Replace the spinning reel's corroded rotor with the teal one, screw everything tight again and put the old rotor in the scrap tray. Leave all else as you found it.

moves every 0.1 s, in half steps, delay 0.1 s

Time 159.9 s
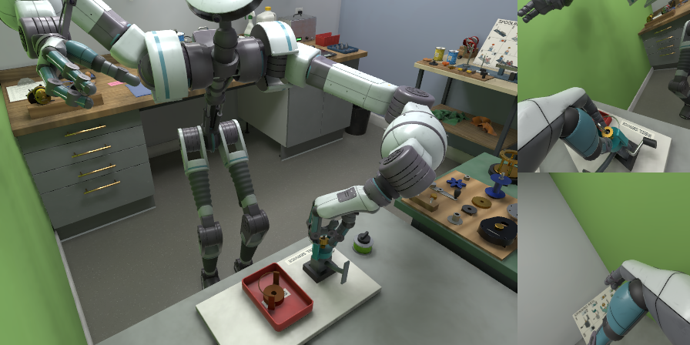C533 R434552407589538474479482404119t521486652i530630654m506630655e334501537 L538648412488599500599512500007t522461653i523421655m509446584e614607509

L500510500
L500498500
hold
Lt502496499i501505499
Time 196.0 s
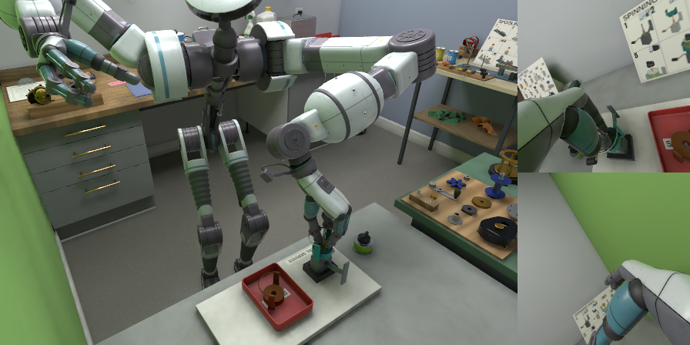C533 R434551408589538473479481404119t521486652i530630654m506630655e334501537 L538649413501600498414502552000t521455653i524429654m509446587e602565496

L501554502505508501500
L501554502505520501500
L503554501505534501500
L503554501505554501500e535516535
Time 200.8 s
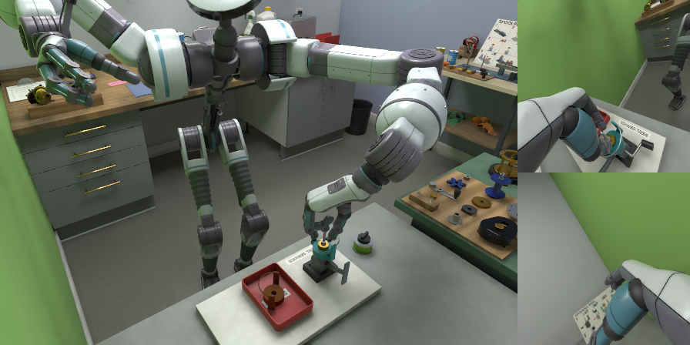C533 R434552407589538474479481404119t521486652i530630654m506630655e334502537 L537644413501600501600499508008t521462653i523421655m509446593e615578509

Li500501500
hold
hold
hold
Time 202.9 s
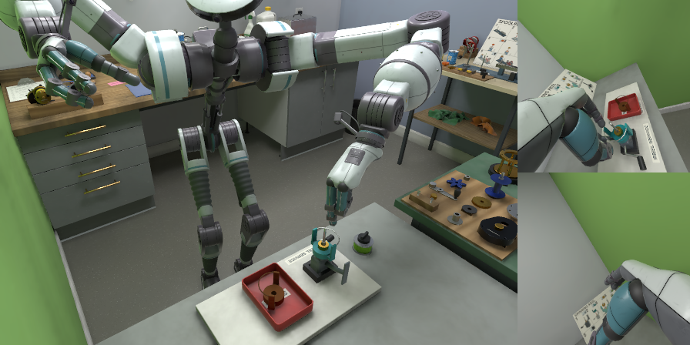C533 R434552407589538474479481404119t521486652i530630654m506630655e334502537 L548633421496599490548511587022t521472653i522412655m509446593e629560542

L541512533488440512500t500511500i499489500e538596570
L545516531488438514500t501509500i500491500
L544530534489434521500
L539536533491432527500
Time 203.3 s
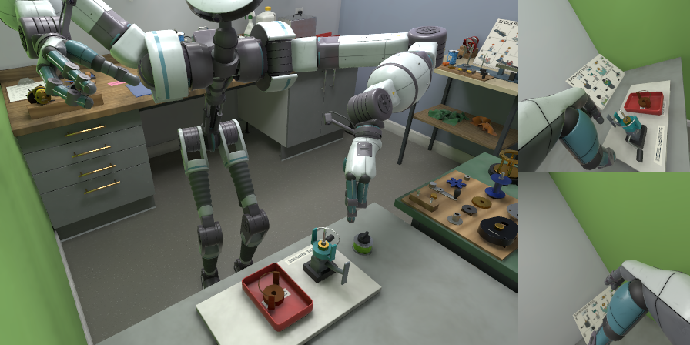C533 R434552407589538474479481404119t521486652i530630654m506630655e334501537 L557636427493598479505521598040t521484653i521400655m509446593e635577556

L535546535492434529500t500501500
L534550533493434530500e504548526
Re500500500 L533550531493434530500e503540517
L531550532491434531500e502538511
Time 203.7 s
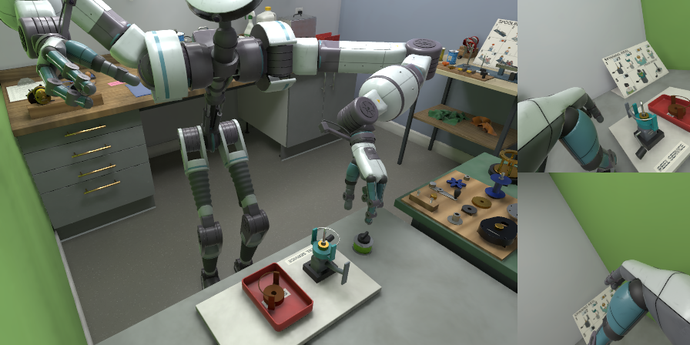C533 R434551407589538474479481404119t521486652i530630654m506630655e334500537 L564645434483593467453522586043t522485654i522399655m509446593e636587563

L530552533493434530500
L529550532493436530500
L527552528493442527500
L525552525496450524500e495530489
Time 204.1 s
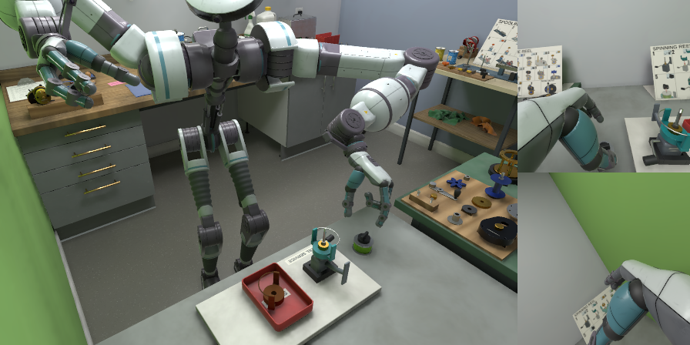C533 R434552407589538474479481404119t521486652i530630654m506630655e334501537 L570655440480586452416510553043t521485654i522399655m509446593e636596564

L515548517498462515500e497524483
L508540509501476509500e496520482
L504530502500488504500e497514488
L503520501
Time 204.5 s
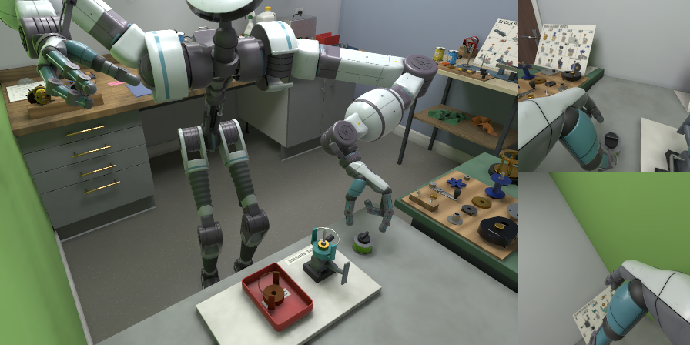C533 R434552407589538474479482404119t521486652i530630654m506630655e334501537 L573664443482582446405500531043t521485654i522399655m509446593e635600562

hold
hold
hold
L500502500
L498508497
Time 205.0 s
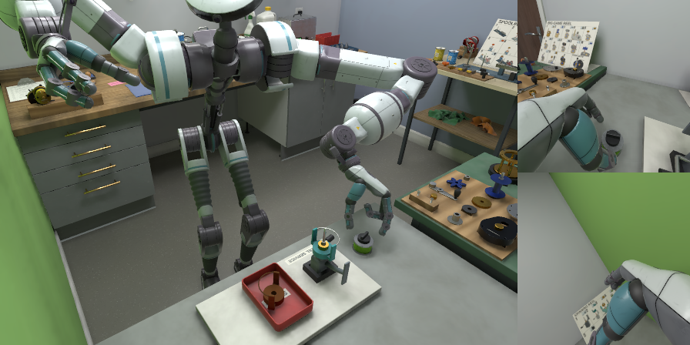C533 R434552407589538474479481404119t521486652i530630654m506630655e334501537 L573665443483582446405500531043t521485654i522399655m509446593e635601561

L498514492
L495520489
L496526486
L495528484
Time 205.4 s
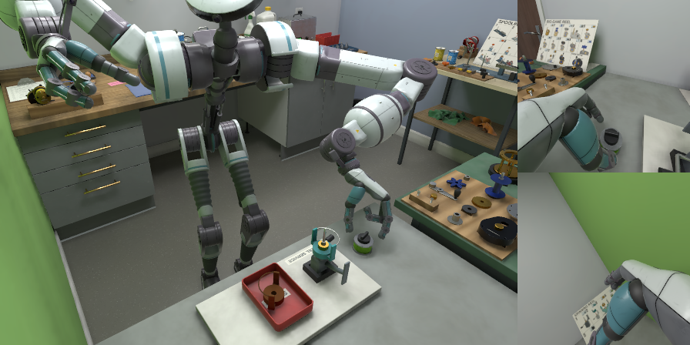C533 R434552407589538474479481404119t521486652i530630654m506630655e334501537 L572669441483582446405500531043t521485654i522399655m509446593e634603558

L496526486
L497518490
L498510492
L500504496
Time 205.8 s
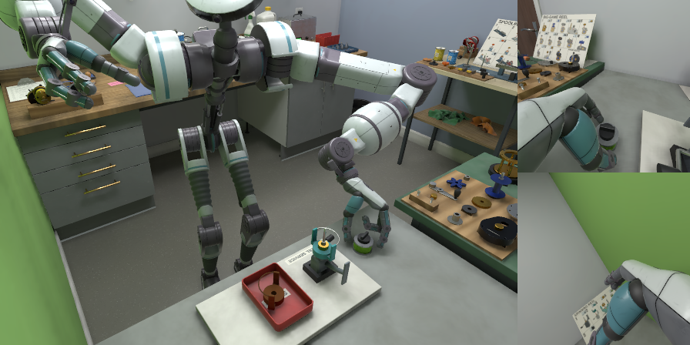C533 R434552407589538474479482404119t521486652i530630654m506630655e334501537 L572673439483582446405500531043t521485654i522399655m509446593e634606556

hold
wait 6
Lt500497500i500503500
Lt500495500i500505500
hold
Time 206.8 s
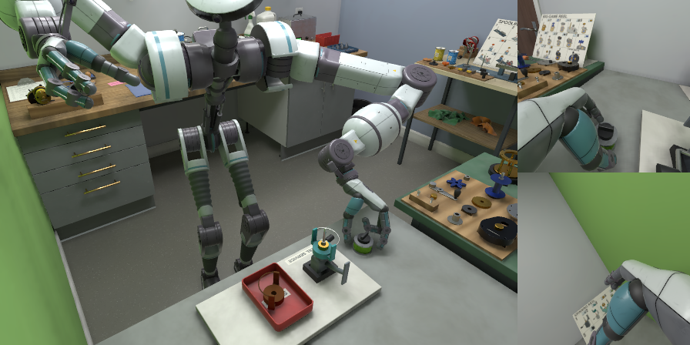C533 R434552407589538474479481404119t521486652i530630654m506630655e334501537 L572674438483582446405500531039t521483654i522401655m509446593e634606555

Lt500496500i500505500
Lt500496500i500505500
Lt500496500i500506500
Lt500496500i501506500
Lt500496500i501506500
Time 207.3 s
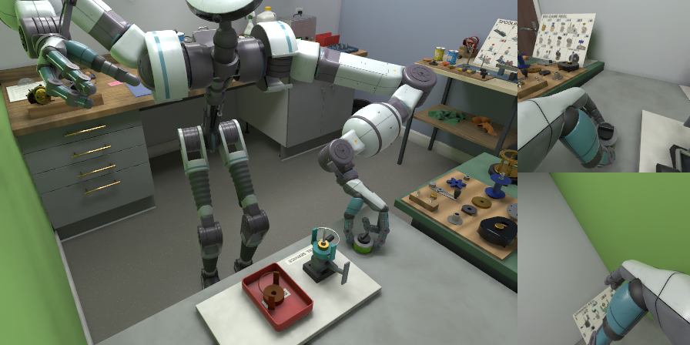C533 R434552407589538474479482404119t521486652i530630654m506630655e334501537 L572674438483582446405500531030t521478654i522408655m509446593e634606555

Lt500495500i501506500
Lt500499499i500503499
Lt500496499i500506499m500500498
Lt501492498i501509498m500501496
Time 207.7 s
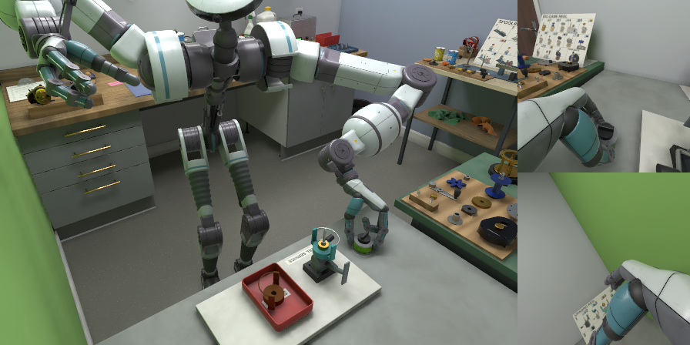C533 R434552407589538474479482404119t521486652i530630654m506630655e334501537 L572674438483582446405500531028t521477653i522412655m509446593e634606555

L498494501t501490498i501509498
L498486501t501489498i501509498m500500496e501488497
L500472500t501490499m500500496e502482499
L499458498m500500496e503480501
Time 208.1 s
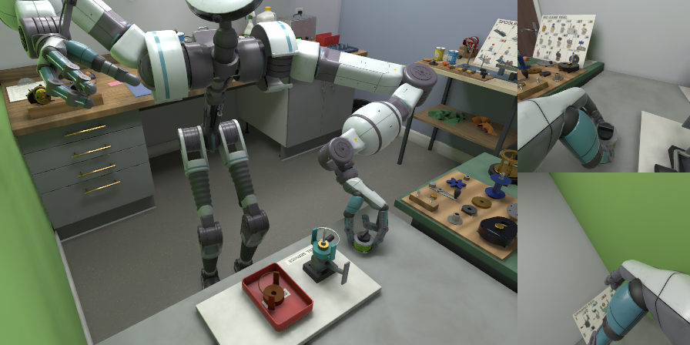C533 R434552407589538474479481404119t521486652i530630654m506630655e334501537 L572671438483582446405501531026t521476653i522412654m509446588e634604555

L493444497m500500496e502476496
L487430489e502472487
L476422484m500500496e498470473
L468420478
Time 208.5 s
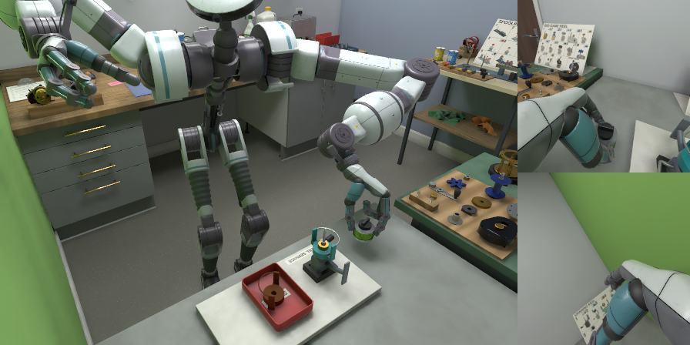C533 R434552407589538474479481404119t521486652i530630654m506630655e334501537 L569657436483582446405500531026t521476653i522412654m509446583e634598553

L462418472m500500497
L458418469m500499498e484468439
L454422467e481468434
L451430466m500498498e476470430
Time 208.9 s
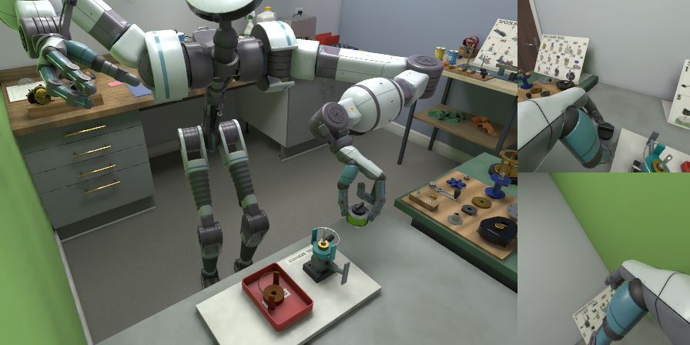C533 R434552407589538474479481404119t521486652i530630654m506630655e335501537 L560639430483582446405500530026t521476653i522412654m509446580e631592541

L448446464e471476426
L444462459e468482424
L443476457e462490422
L444490459e462496427
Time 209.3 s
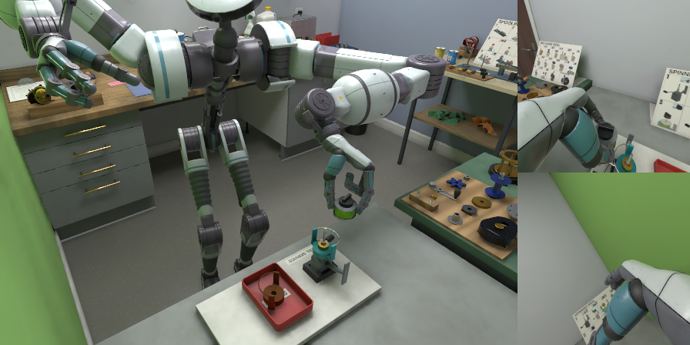C533 R434552407589538473479481404119t521486652i530630654m506630655e335500537 L548630422483582446405501530027t521476653i522412654m509444579e625588525

L450498465e468500440
L461500470500500500500e474502453
L471502480e479502466
L481504488
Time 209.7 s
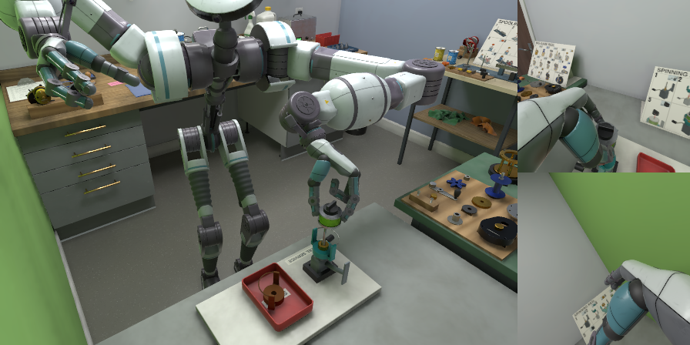C533 R434552407589538474479482404119t521486652i530630654m506630655e334501537 L539630415483583446405500530027t521476653i522412654m509444579e619588514

L491502494
hold
L500500500
hold
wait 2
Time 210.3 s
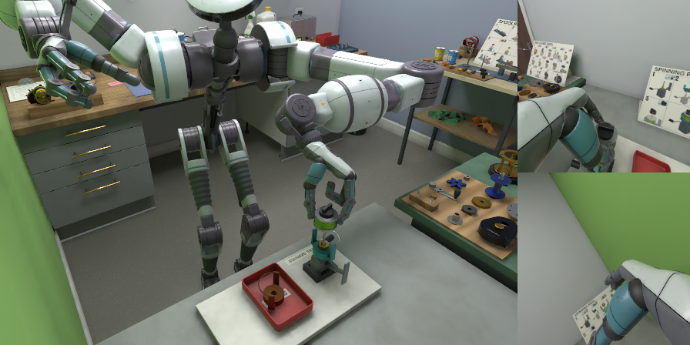C533 R434552407589538474479482404119t521486652i530630654m506630655e334501537 L538631414483583446405500530027t521476653i522412654m509444579e618588512

hold
L501504502
L501506502
L500508500
L500510500
L500512500
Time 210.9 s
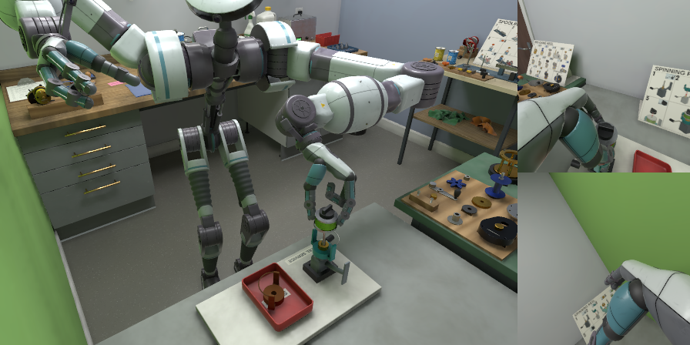C533 R434552407589538474479481404119t521486652i530630654m506630655e334501537 L538632414483582446405500530027t521476653i522412654m509444579e618590512

L500512500
L500510500
L500510500
L500510500
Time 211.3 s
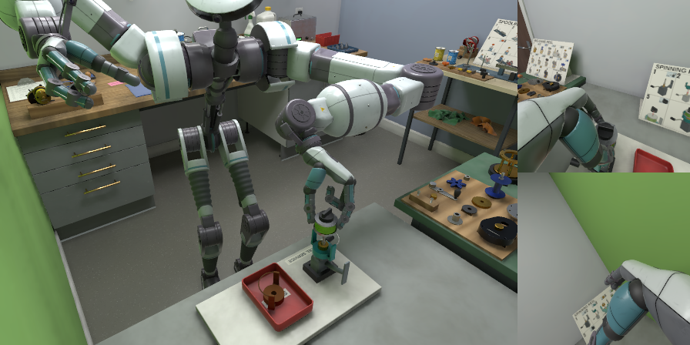C533 R434552407589538474479482404119t521486652i530630654m506630655e334501537 L538635414483583446405500530027t521475653i522412654m509444579e618591513

L498510501
L498510501
L500510500e500500500
L500510500e500498500
